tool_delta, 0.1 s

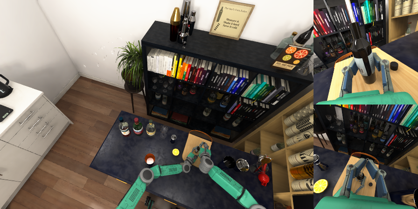R 382 1123 371, 22 52 83, 97 0 -25, 5. L 390 1299 383, 68 9 73, 73 0 -68, 29. Base. Camera 1370, 1 84 55, 100 -2 0

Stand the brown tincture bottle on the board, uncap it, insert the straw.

R478500513500500500495 L500500500500500500471 B500500500
